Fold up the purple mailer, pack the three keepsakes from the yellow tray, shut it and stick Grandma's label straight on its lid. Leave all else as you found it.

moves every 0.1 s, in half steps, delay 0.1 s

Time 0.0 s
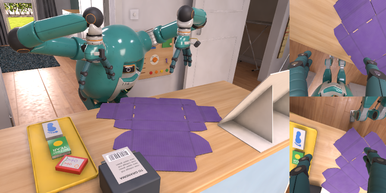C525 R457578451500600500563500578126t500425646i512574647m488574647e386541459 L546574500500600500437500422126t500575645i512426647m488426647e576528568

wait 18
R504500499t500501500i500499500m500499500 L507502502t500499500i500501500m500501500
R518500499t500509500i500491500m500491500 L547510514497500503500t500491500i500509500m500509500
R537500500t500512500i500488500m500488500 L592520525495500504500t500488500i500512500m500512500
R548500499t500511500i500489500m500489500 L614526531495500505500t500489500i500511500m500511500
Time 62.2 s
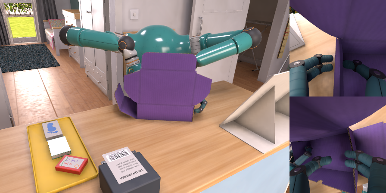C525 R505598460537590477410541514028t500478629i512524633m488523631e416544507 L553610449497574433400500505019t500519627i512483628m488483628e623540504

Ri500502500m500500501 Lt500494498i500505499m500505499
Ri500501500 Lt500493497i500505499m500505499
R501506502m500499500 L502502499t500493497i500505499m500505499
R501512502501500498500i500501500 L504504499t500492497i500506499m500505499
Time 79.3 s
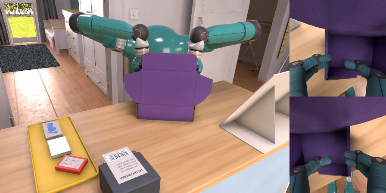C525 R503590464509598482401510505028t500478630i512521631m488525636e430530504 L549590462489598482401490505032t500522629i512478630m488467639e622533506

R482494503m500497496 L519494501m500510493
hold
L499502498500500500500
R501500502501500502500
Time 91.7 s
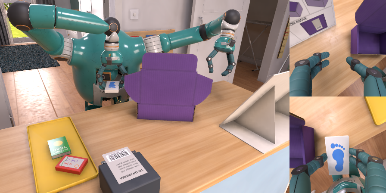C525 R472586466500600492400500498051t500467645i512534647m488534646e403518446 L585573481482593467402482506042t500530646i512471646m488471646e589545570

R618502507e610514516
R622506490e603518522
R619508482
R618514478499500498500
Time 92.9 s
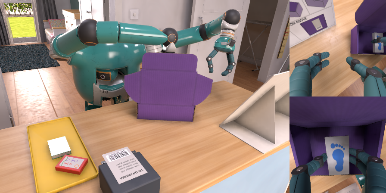C525 R525594464500600493400500504051t500467645i512534647m488534646e452532457 L585573481482593467402482506042t500530646i512471646m488471646e589545570

R505550496
R506562498
R506558498
R504550499
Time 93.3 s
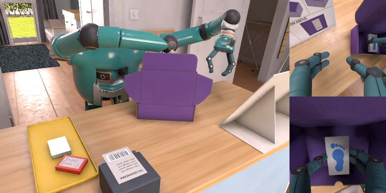C525 R526603463500600493400500504051t500467645i512534647m488534646e453537456 L585573481482593467402482506042t500530646i512471646m488471646e589545570

R502540499
R500524500
hold
hold
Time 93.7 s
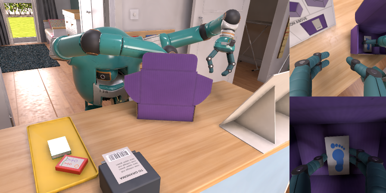C525 R527611463500600493400500504051t500467645i512534647m488534646e454541456 L585573481482593467402482506042t500530646i512471646m488471646e589545570

hold
Rt500508499i500492499m500494500
Rt500499500i500499500m500499500
Rt500499500i500502500m500502500
Rt500498500i500503500m500503500
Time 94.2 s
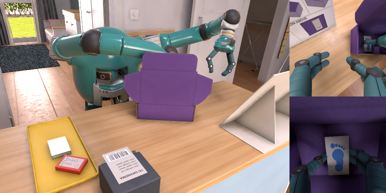C525 R527611463499600493400500504053t500465645i512534647m488534646e455541456 L585573481482593467402482506042t500530646i512471646m488471646e589545570

Rt500497500i500504500m500505500
Rt500492500i500508500m500509501
Rt500491500i500506500m500511501
Rm500513501
Rt500498500m500513501
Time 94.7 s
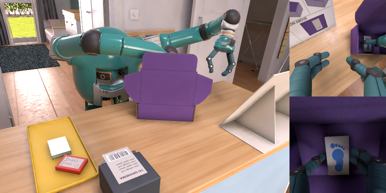C525 R527611463500600493400500504064t500458645i512541647m488537645e455541456 L585573481482592467402482506042t500530646i512471646m488471646e589545570

Ri500501500m500512501
R498502499m500511501
R498498499m500510501
R495470504
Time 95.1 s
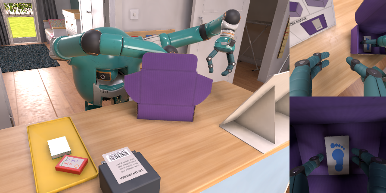C525 R527611463500600493400500504071t500455645i512543647m488545646e455541456 L585573481482592467402482506042t500530646i512471646m488471646e589545570

R491420511e486450508
R473392516m500494500e470434504
R447396519m500492500e450432493
R418426518500498500500m500492500e427442476
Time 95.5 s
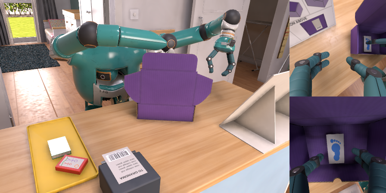C525 R524597465500600493400500504074t500456645i512543647m488551647e451532456 L585573481481592467402482506042t500530646i512471646m488471646e589545570

R394462514501496502500e409456465
R379486514501494502500e398468461
R374494516
R373496512501494502500
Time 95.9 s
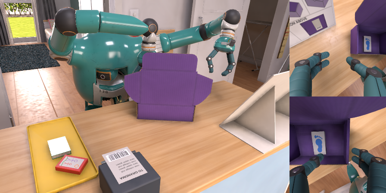C525 R503586469501600492400501501070t500456645i512543647m488544647e432522450 L585573481481592467402482506042t500530646i512471646m488471646e589545570

R375496505502492501500
R383498482502490501500e385502480
R394500446501484502500e379514483
R408502420501478502500e382530485
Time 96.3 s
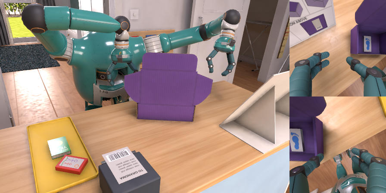C525 R476585470502600493400501496070t500456645i512543647m488543647e407520445 L585573481481592467402482506042t500530646i512471646m488471646e589545570

R416506405501476502500e388538491
R426506398501476502500e402538500
R437506391499476502500e420536503
R448504386499480502500e441532504
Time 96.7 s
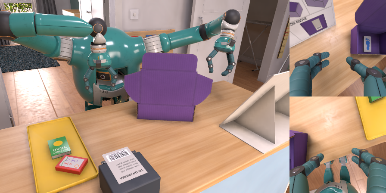C525 R457586451503600494402501479070t500456645i512543647m488543647e383527443 L585573481481592467402482506042t500530646i512471646m488471646e589545570

R459504381498482501500e461528502
R464506377498484501500e477526498
R467506378498484501500e489518497
R467506378498484501500
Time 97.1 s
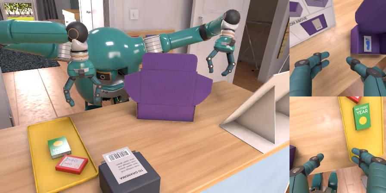C525 R447587425503600494406501465070t500456645i512543647m488543647e373534444 L585573481482592467402482506042t500530646i512471646m488471646e589545570

R467506378498484501500
R469504388498484501500
R476504405498488501500
R485502436498492501500
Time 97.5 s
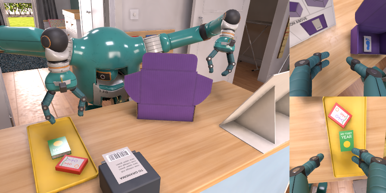C525 R439588400503600494411501455070t500456645i512543647m488543647e374538442 L585573481482593467402482506042t500530646i512471646m488471646e589545570

R494502471
hold
hold
hold
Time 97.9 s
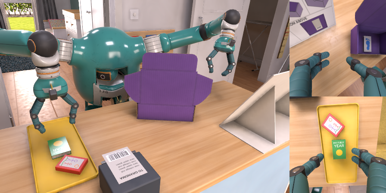C525 R436589391503600494413500451070t500456645i512543647m488543647e376540440 L585573481482593467402482506042t500530646i512471646m488471646e589545570

hold
hold
R502498501
hold
hold
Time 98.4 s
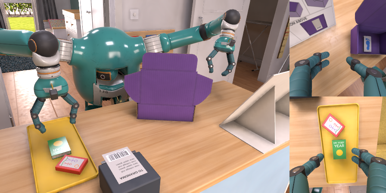C525 R436589392503600494413500452070t500456645i512543647m488543647e376539440 L585573481482593467402482506042t500530646i512471646m488471646e589545570

hold
R494534508t500502500i500498500m500498500
R489566513t500506500i500495500m500496500
R489582511t500501500i500499500m500499500
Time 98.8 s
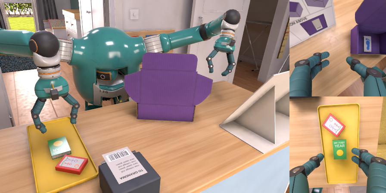C525 R436591392503600494413500451070t500456645i512543647m488543647e375540440 L585573481481592467402482506042t500530646i512471646m488471646e589545570

R492578508t500499500i500501500e485520500
R497568505
R499554502
R498532501
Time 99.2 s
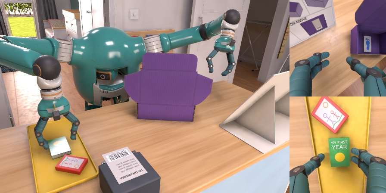C525 R435608394503600494413500451067t500457645i512541647m488542647e372545440 L585573481481592467402482506042t500530646i512471646m488471646e589545570

R500510500
R500508500502498499500
hold
hold
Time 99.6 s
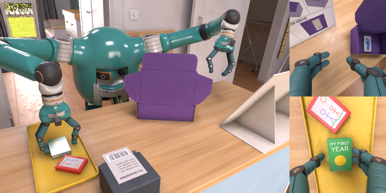C525 R435611394503600494413499451068t500457645i512542647m488542646e372547440 L585573482482592467402482506042t500530646i512471646m488471646e589545570

R500504500t500504500i500496500m500496500
R500502500t500512500i500488500m500488500
Rt500512500i500488500
R500500500t500501500i500499500m500499500
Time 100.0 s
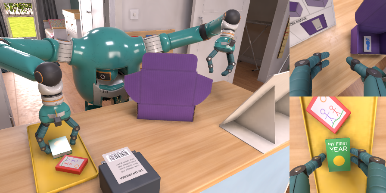C525 R434611394503600494413499451056t500464646i512536647m488538646e372547440 L585573481482593467402482506042t500530646i512471646m488471646e589545570

Rt500504499i500497499m500498500
Rt500511497i500492498m500493499
Rt500518496i500487498m500488499
Rt500516497i500487498
Rt500516496i500485497m500486498
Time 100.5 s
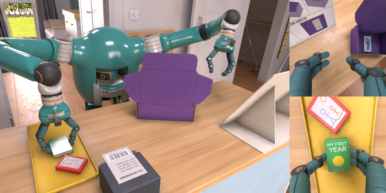C525 R434611394503600494413500451052t500466645i512535646m488536646e372547440 L585573481482592467402482506042t500530646i512471646m488471646e589545570

R500490500
R501472502
R504432505
R507402517500504500500
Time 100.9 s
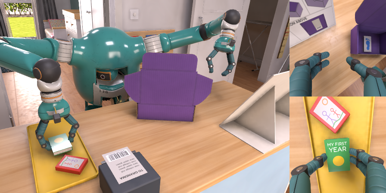C525 R435607395503600494413500451052t500466645i512535646m488535646e372546440 L585573481482593467402482506042t500530646i512471646m488471646e589545570

R518414551500508500500
R530446587500512500500
R535472606500514500500e494468514
R537482614500516500500e501472510
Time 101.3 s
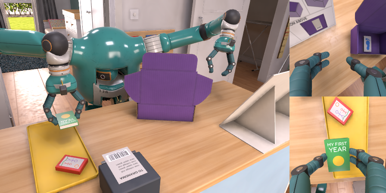C525 R440591408503600493410500457052t500466645i512535646m488535646e371539443 L585573481481593467402482506042t500530646i512471646m488471646e589545570

R538486616500516500500e510476506
R540488616502516499500
R541488613502516499500
R546488614502516499500
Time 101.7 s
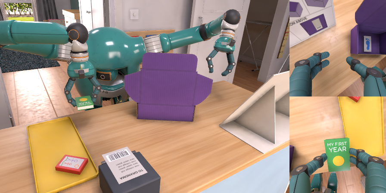C525 R448588433502600493405500468052t500466645i512535646m488535646e372533444 L585573481481593467402482506042t500530646i512471646m488471646e589545570

R555490611502520499500
R562492605502522499500e582462496
R569494599502522501500e594458501
R576496595502524499500e605462506
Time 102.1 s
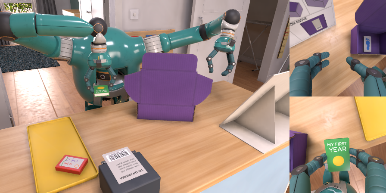C525 R461586456501600492402500482052t500466645i512535646m488535646e385527443 L585573481482593467402482506042t500530646i512471646m488471646e589545570

R587498582502524499500e615470512
R598498562502520499500e617478518
R607502529502514499500e613494519
R616504501502508499500e605508519
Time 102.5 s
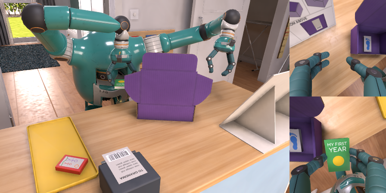C525 R481585471500600493400499498052t500466645i512535646m488535646e411520445 L585573481482593467402482506042t500530646i512471646m488471646e589545570

R621506486499506498500
R621508481499506498500
R619514480
R615522479499504498500
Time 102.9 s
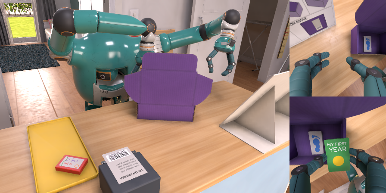C525 R507587468499600493400499503052t500466645i512535646m488535646e434523450 L585573481482593467402483506042t500530646i512471646m488471646e589545570

R594532479
R567538480
R535526484
R511510493
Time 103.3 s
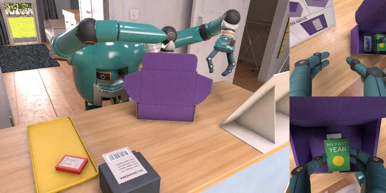C525 R525593464499600493400499505052t500466645i512534646m488535646e451531457 L585573481482593467402482506042t500530646i512471646m488471646e589545570

hold
hold
hold
hold
R503526497
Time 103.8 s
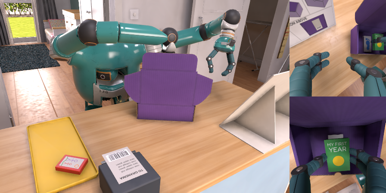C525 R525594464500600493400500505052t500466645i512534646m488535646e452532457 L585573481482592467402482506042t500530646i512471646m488471646e589545570

R507554496
R508568498
R504560499
R502538499
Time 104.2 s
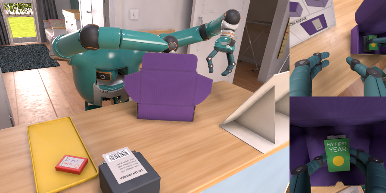C525 R527603463500600493400500505052t500466645i512534646m488535646e454537456 L585573481482593467402482506042t500530646i512471646m488471646e589545570

hold
hold
hold
Rt500512498i500489499m500490499
Rt500504500i500496500m500497500
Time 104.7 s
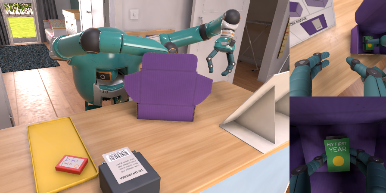C525 R527608463500600493400500505052t500466645i512535646m488535646e454540456 L585573481482592467402482506042t500530646i512471646m488471646e589545570

Rt500499500i500501500m500501500
Rt500498500i500502500m500502500
R500502500t500497500i500503500m500503500
Rt500496500i500504500m500504500
Rt500492500i500507500m500507500
Ri500505500m500504500
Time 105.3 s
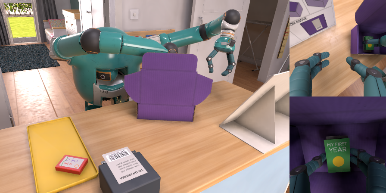C525 R527608463500600493400500505059t500462645i512538646m488539646e454540456 L585573481482593467402482506042t500530646i512471646m488471646e589545570

hold
hold
hold
R500496500
R498484501
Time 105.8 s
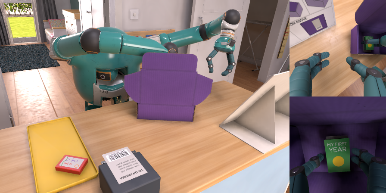C525 R527608463500600493400500505070t500456645i512542646m488542646e454540456 L585573481482593467402482506042t500530646i512471646m488471646e589545570

R492444508e489466505
R479406516e479442508
R449406518500504500500e452436492
R418430518501510502500e430442478
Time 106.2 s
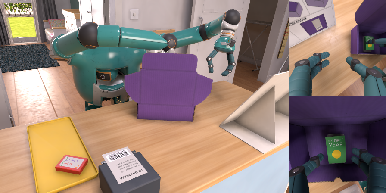C525 R525596465500600493400500505070t500456645i512542646m488542646e452533457 L585573481481592467402482506042t500530646i512471646m488471646e589545570

R395460516501512502500e412452468
R382482516500514500500e403464464
R378494515502516501500e398470468
R375496513502516501500
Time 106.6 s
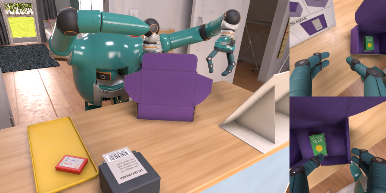C525 R504586469500600492401501513070t500456645i512542646m488542646e434522451 L585573481481592467402482506042t500530646i512471646m488471646e589545570

R379496504501522502500
R381496489501530502500
R393500457502548501500
R407504426502566501500e393504494
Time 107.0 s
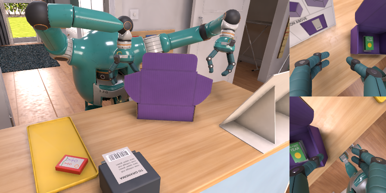C525 R478585470499600493404501529070t500456645i512542646m488542646e410517447 L585573481481592467402482506042t500530646i512471646m488471646e589545570

R418506406501574504500e402508500
R429504401501574502500e418514502
R444506393501568502500e438518500
R458504385499560502500
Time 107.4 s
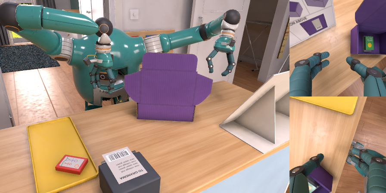C525 R459586452496600496432500573070t500456645i512542646m488542646e388520446 L585573481481592467402482506042t500530646i512471646m488471646e589545570

R475504378499550502500
R489504377498542501500
R495506377498538501500
R495506377498538501500
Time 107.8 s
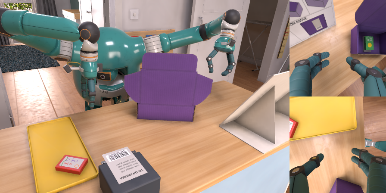C525 R452587427494600498465499594070t500456645i512542646m488542646e384524445 L585573481482592467402482506042t500530646i512471646m488471646e589545570

R495506377498538501500e541516485
R495504377498538501500e553516483
R497504385498536501500
R499504390498534499500
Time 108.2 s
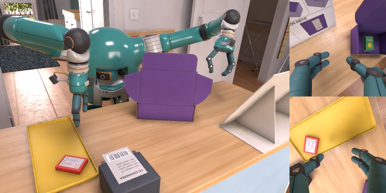C525 R450588400493600501494499600070t500456645i512542646m488542646e392529441 L585573481482593467402482506042t500530646i512471646m488471646e589545570

R498506403498530501500
R500504417498524501500
R501504442498516501500
R503502472498508501500
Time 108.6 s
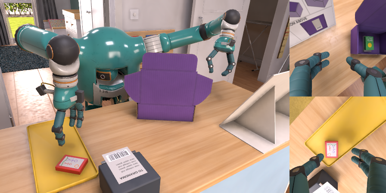C525 R448588379493600502517499598070t500456645i512542646m488542646e408536437 L585573481482593467402483506042t500530646i512471646m488471646e589545570

hold
hold
hold
R507532496t500501500
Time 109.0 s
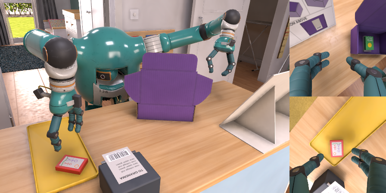C525 R448589375493600502521499598070t500456645i512542646m488542646e413539437 L585573481482593467402482506042t500530646i512471646m488471646e589545570

R511566493
R511582493
R507578494
R505568496
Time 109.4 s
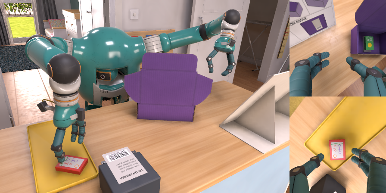C525 R450600374493600502521500598069t500456645i512542646m488542646e414544436 L585573481482593467402482506042t500530646i512471646m488471646e589545570

R502554499
R500530500
hold
Rm500499501
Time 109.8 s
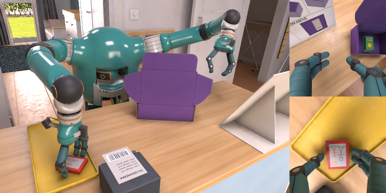C525 R450611374493600502521500598069t500456645i512542646m488543646e413549434 L585573481482592467402482506042t500530646i512471646m488471646e589545570

R500506500
Rt500504500i500496500m500495501
R500504500t500512500i500488500m500488500
Rt500512500i500488500m500488500
R499502498498500501500t500505500i500494500m500488500
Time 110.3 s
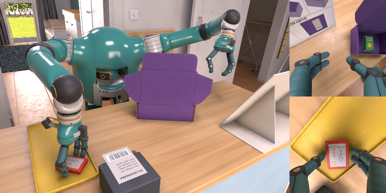C525 R450611374494600502521499598063t500460645i512539646m488541646e413549434 L585573482482592467402482506042t500530646i512471646m488471646e589545570

Rt500499500i500501500m500495500
Rt500504499i500497499m500499500
Rt500512498i500492499m500495500
Rt500518496i500487498m500490498
